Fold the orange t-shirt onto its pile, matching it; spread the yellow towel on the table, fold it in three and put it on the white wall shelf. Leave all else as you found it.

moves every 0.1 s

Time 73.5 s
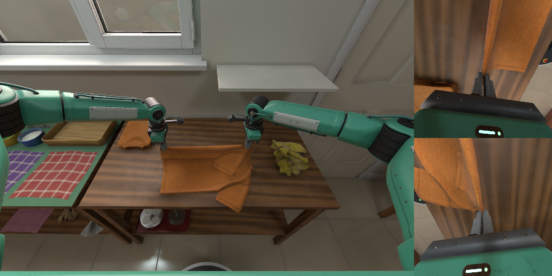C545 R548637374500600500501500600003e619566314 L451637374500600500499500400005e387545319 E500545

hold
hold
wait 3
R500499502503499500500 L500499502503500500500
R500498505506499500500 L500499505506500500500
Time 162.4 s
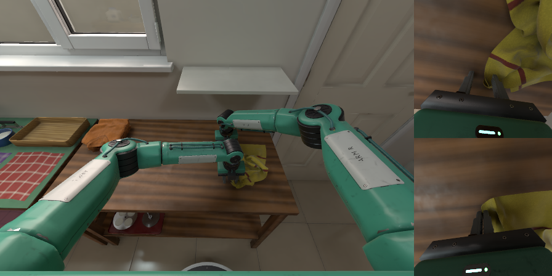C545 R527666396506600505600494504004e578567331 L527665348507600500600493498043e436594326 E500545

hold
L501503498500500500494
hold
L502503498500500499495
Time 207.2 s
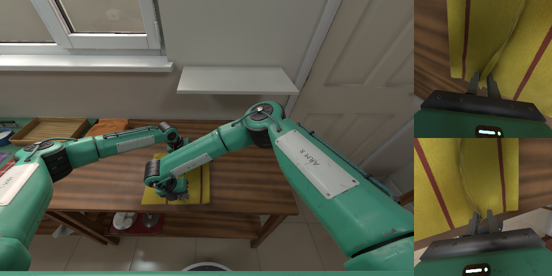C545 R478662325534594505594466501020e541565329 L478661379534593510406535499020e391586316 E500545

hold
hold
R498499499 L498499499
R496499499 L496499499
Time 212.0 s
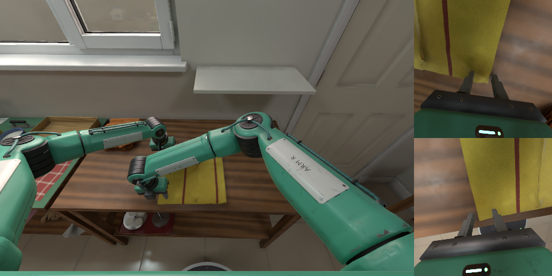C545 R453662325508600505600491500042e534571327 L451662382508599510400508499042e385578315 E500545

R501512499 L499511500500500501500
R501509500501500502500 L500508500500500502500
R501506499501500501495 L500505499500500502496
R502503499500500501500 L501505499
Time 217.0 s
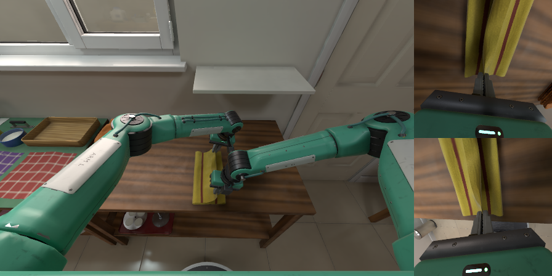C545 R511653326470595506595530500002e612564319 L509653383470595510405470499003e449574331 E500545

R508516499500500503500 L507515499
R506515500 L506514499501500502500
R504513500500500502500 L504512499501500502500
R502511499500500502500 L503510499500500502500
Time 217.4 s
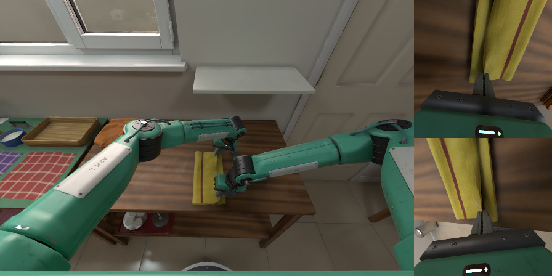C545 R513659326467594505594533500002e616569316 L512658383467594511406467499003e456578329 E500545

R501506499 L501506499
R500502499
hold
hold
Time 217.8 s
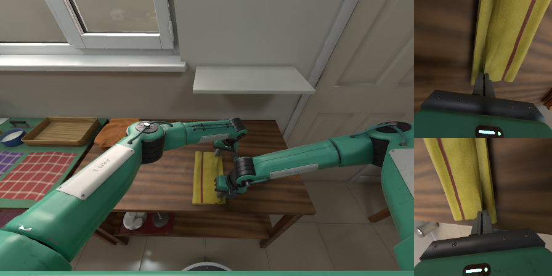C545 R514661326466594506594534500002e616570315 L512660383466594511406466499003e457579329 E500545

hold
hold
R498499499 L498499499
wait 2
L498499499
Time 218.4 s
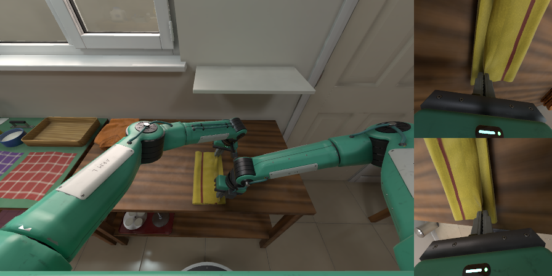C545 R513660326466594506594534500002e616570315 L512660383466594511406466499003e457579329 E500545

hold
hold
R499499499500500500517 L499499499500500500518
hold
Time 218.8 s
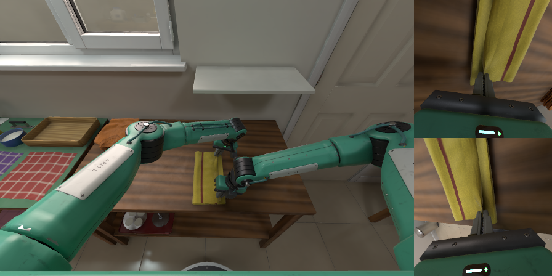C545 R513660326466594505594534500012e616570315 L512660383466594511406466499008e457579329 E500545

hold
hold
hold
hold
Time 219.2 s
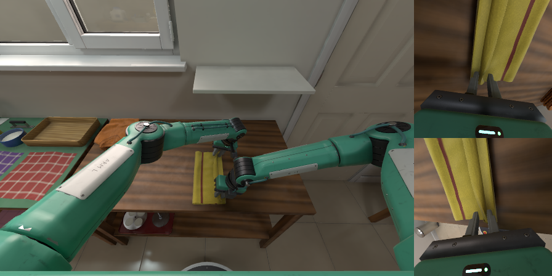C545 R513660326466594505594534500019e616570315 L512660383466594511406466499021e457579329 E500545

R501499499 L502499498
R504499499 L505498498
R508499498 L508498499
R511498498 L511497499
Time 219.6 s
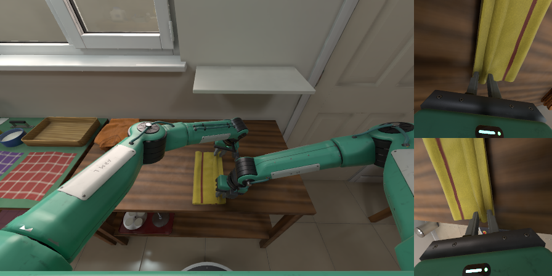C545 R515660326466594505594534500019e618570314 L514660383466594511406466499021e459579328 E500545

R513498499e510495494 L513497498
R512497499501500500503e511493494 L512497499
R509497499 L509497499
R506497499500500499508 L505496499501500500510
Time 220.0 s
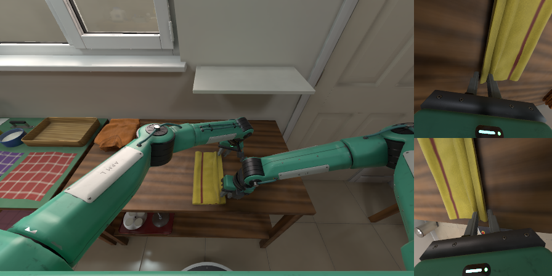C545 R520660326466594506594534500022e622568312 L519659383466594510406466499021e465580326 E500545

R502497499499500496500 L502496499500500496500
R499495500500500493508 L499495499500500492516
R495493500500499491500 L496493499500500491500
R493491500500500490509 L495492498500500490508
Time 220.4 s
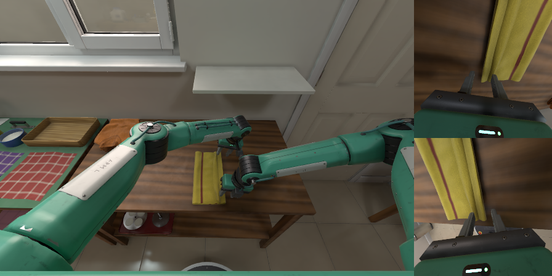C545 R520658326474596505596526501038e618566314 L519658383474596511403474499040e459579328 E500545

R493491500500500490500 L495491498500500490500e474495506
R494492500500500490508 L495492498500500490508
R496494499500500490500 L497493498500500491500
R497495500500500491500 L498495498499500491500
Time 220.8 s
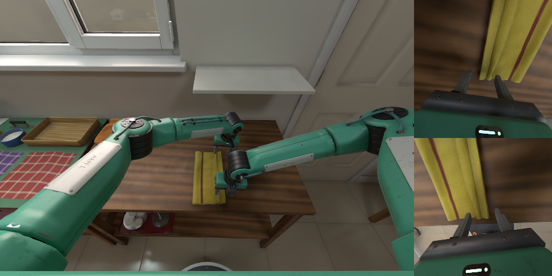C545 R519655326488599505599512501055e610562320 L518654382488599511401488499056e448577331 E500545

R498497499500500494500 L499497498499500494500
R499498499 L499498499
hold
hold
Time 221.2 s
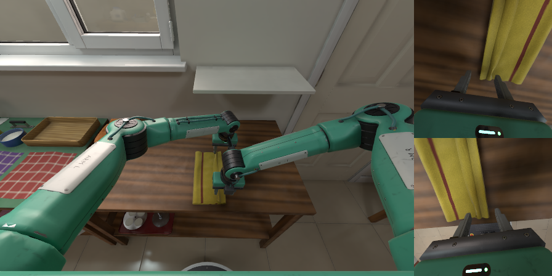C545 R518654326493600505600507501055e607561322 L518654382493599510400493499056e445578331 E500545

R493502500500500498500e488498506 L493501498501500498500
R486504502500500496500 L486504497500500496500
R482506503500500495500 L482507496500500495500
R484508503500500495500 L484508496500500495500
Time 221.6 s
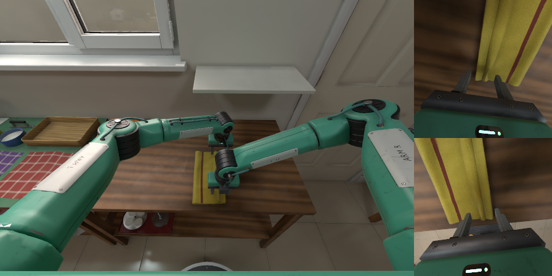C545 R514656327497600505600503501055e599560325 L514655381497599510400497499056e438579331 E500545

R492511501 L491511497
R498513499 L497512498
R501512499 L502511499
R502509499 L502508499
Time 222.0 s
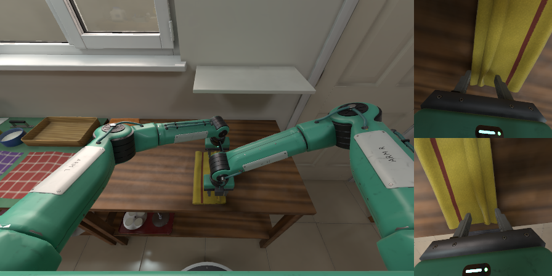C545 R512661328500600505600500501055e595564326 L512660381500599510400500499056e435582330 E500545

R503504499 L502504499
R504501499 L504501499
R507499499 L507499499
R509499499 L509498499
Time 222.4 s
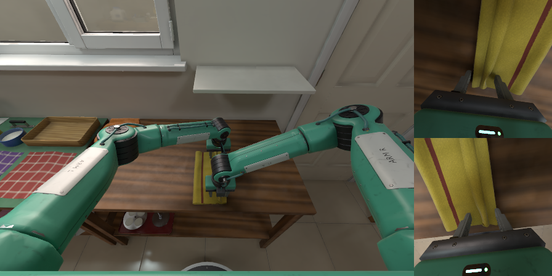C545 R514662328500600505600500501055e597565326 L514661381500599510400500499056e437583330 E500545

R510499499 L510498499
R511498499 L510498498
R511498499 L510498498e513498500
R510498499 L510497499
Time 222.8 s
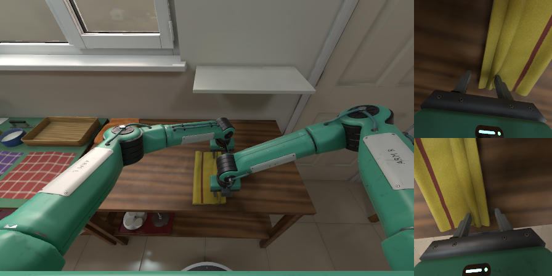C545 R519662328500600505600500501055e601564324 L518661381500599510400500499056e441583329 E500545

R510499499 L509497500
R510499499 L509499499
R510499499 L509499498
R510499499e507496497 L509498498
